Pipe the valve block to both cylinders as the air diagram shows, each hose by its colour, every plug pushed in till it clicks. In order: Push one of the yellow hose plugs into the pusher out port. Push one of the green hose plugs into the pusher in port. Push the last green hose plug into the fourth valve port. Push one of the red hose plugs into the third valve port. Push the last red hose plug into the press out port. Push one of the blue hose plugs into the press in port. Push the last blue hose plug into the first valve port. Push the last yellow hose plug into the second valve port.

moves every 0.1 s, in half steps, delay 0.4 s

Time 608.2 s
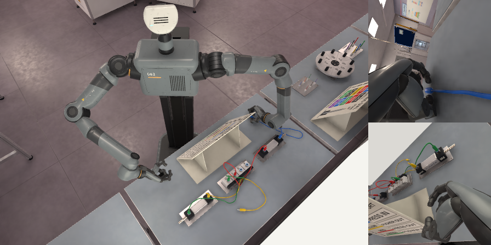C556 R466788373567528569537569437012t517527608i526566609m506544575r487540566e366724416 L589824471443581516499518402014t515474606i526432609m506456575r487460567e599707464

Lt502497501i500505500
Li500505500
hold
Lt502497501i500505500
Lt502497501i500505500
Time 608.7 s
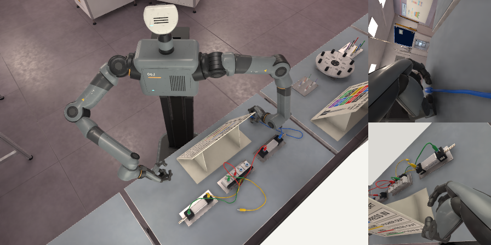C556 R467788373567528569537569437012t517527608i526566609m506544575r487540566e366724416 L590824471443581516499518402010t515473607i526435609m506456575r487460567e599706463

Lt502497500
Lt502496500i500505500
Li500505500
Lt502496500i500505500
hold
Lt501500500i500501500
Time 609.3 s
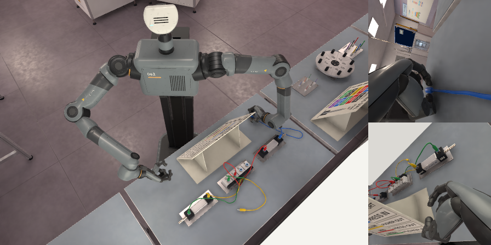C556 R467788373567528569537569437012t517527608i526566609m506544575r487540566e366724416 L590823472443581516499519402006t515471607i525439609m506456575r487460567e599707464

Lt501498499i500503499m500500497r500500497
hold
L498508496i500504499m500500497r500500497
Lm500500497r500500497
hold
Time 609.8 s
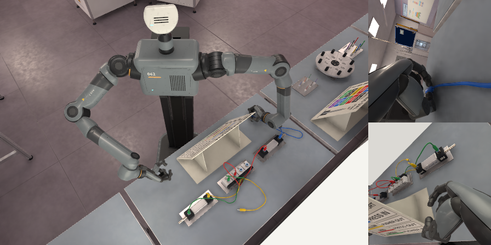C556 R467788373567528569537568437012t517527608i526566609m506544575r487540566e366724416 L590823472443581516499519402002t516468607i525442609m506456575r487460567e599707464

Lm500500497r500500497
hold
Lm500500497r500499497
L498508494498500502500t501494498i499508497r500499499
L498512492498498504500t502488495i499514493r500499499
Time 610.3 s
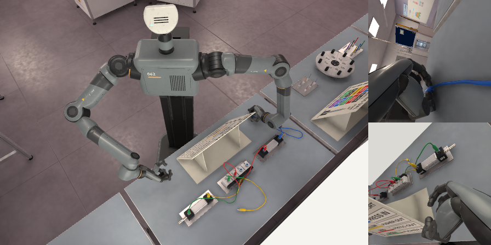C556 R467788373567528569537568437012t517527608i526566609m506544575r487540566e366724416 L589824472443581517499519402002t517467607i525442608m506456570r487460562e599707464

L498510490t503484492i499517490m500499498r500499499
L499504488r500499498
L499496488m500499498
L498488492t505485493i499518490
L498480498t505486493i499516490m500500499r500499499
L498474502t504490496i499512493m500500498
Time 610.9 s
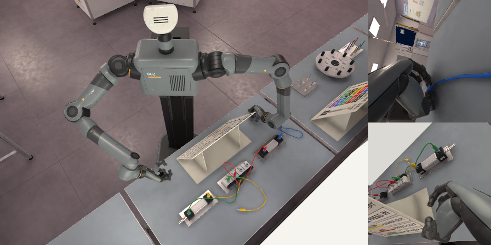C556 R466788373567528569537568437012t517527608i526566609m506544575r487540566e366724416 L589824472442580516500520402000t516465606i525442608m506456566r487458559e599707464

L498478502t504494498i499508495r500499499
Lm500500499r500500499
hold
Lm500500501
hold
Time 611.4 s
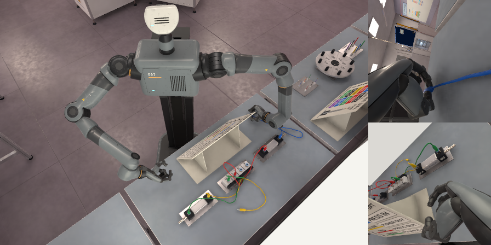C556 R467788373567528569537569437012t517527608i526566609m506544575r487540566e366724416 L589820471442580515499518402000t515465606i525444609m506455563r486457557e600703463

hold
hold
L500500502
hold
hold
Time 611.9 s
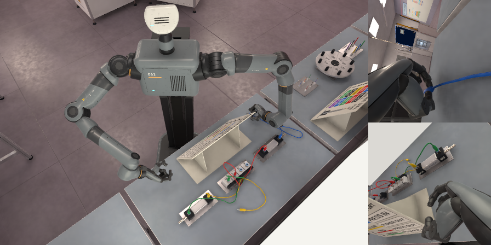C556 R467788373567528569537569437012t517527608i526566609m506544575r487540566e366724416 L589819471442580515499518402000t516465607i525444609m506455563r486457556e600702463

hold
L504478504502500498500
L510454506506498496500
L516432501515494489500
L520420495523488483500
L521416485531482478500i499509494r500500501
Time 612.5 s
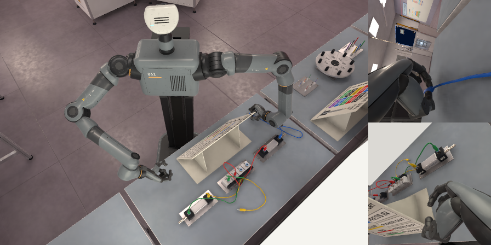C556 R467788373567528569537569437012t517527608i526566609m506544575r487540566e366724416 L589818471442580515499519402000t516465607i525444609m506455563r486457556e600702463

L519422477537476472500t503491496i499511492
L517430471540472470500t504489495i499512491
L516440467538470470500t504488494i499514490
L512448465535468472500t505486493i499515489
L508454460533464472500t505484492i499517487
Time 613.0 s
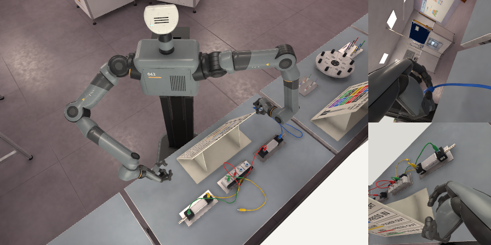C556 R467788373567528569537569437012t517527608i526566609m506544575r487540566e366724416 L594799470452584526514537408000t516465607i525444609m506455563r486457556e599687457

L506460458533462472500
L506464458531462472500
L504468456531462474500
L504472456529460473500
L502476454529460475500
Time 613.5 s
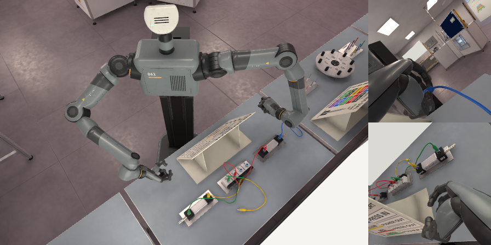C556 R467788373567528569537569437012t517527608i526566609m506544575r487540566e366724416 L598784461466584542552554434000t516465606i525444609m506455563r486457557e598683454

L500476454529460475500
L498480452527458477500
L496482452527456477500
L496486452529456477500
L496488452527456479500
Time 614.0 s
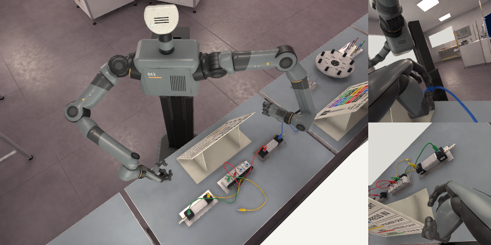C556 R467788373567528569537569437012t517527608i526566609m506544575r487540566e366724416 L599775449468578554582551475000t515465606i525444609m506455563r486457557e598685454

L494492450527456479500
L492494450529456481500
L491496447529454483500
L489500447529454483500
L487504445529456483500
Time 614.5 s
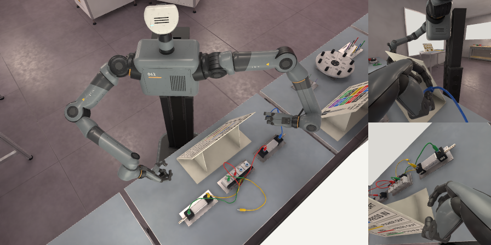C556 R467788373567528569537569437012t517527608i526566609m506544575r487540566e366724416 L598771436461570559592532523000t515465606i525444609m506455563r486457557e599687455

L485508443529454483500
L481512441529454485500
L477518439529454487500
L473528435531454487500
L467538432529456487500
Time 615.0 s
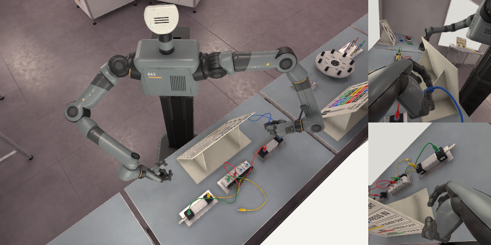C556 R467788373567528569537569437012t517527608i526566609m506544575r487540566e366724416 L595770421446560558576506564000t515465606i525444609m506455563r486457557e599687454

L459552436524462491500
L457560442518470493500
L460558456512480495500
L468550468506490496500
L475540481
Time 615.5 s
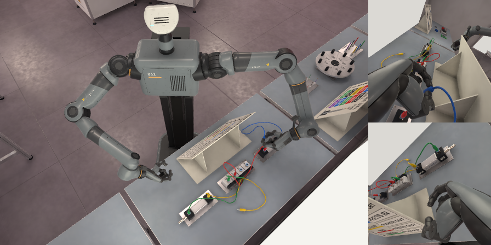C556 R467788373567528569537569437012t517527608i526566609m506544575r487540566e366724416 L587777404430552549543478587000t515465606i525444609m506455563r486457557e599688454

L483528489
L492514496t505487494i499516487
Lt505491497i499512491m500500499r500500499
L500500502t504495499i499509493
hold
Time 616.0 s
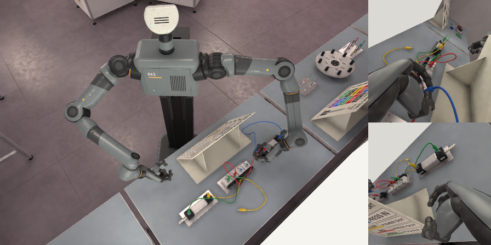C556 R467788373567528569537569437012t517527608i526566609m506544575r487540566e366724416 L578790394425549544532469589000t515465606i525444609m506455563r486457557e599700453

hold
Lm500500501
hold
L498500498
L490508492498500500500
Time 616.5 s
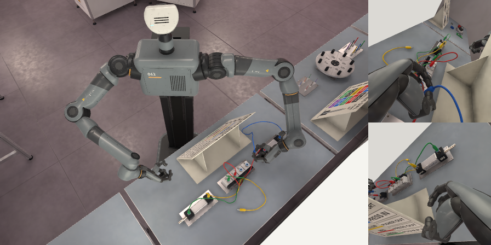C556 R467788373567528569537569437012t517527608i526566609m506544575r487540566e366724416 L577791394425550544532469590000t517466607i525444609m506455562r486457556e599701453

L481516481496500502500
L471520471492500502500
L466522462490500502500t501491496i499508496r500500501
L468524466492500502500
L475526475494500502500
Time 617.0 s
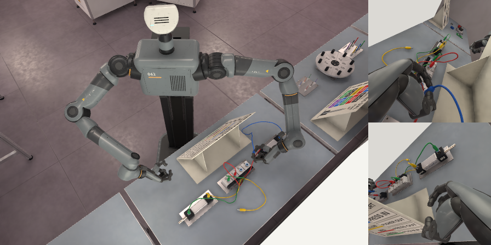C556 R467788373567528569537569437012t517527608i526566609m506544575r487540566e366724416 L575793392425550543532471590000t517466608i525444608m506455563r486457556e599704453

L487522487
L496518496
L500510500
L500504500
L500500500
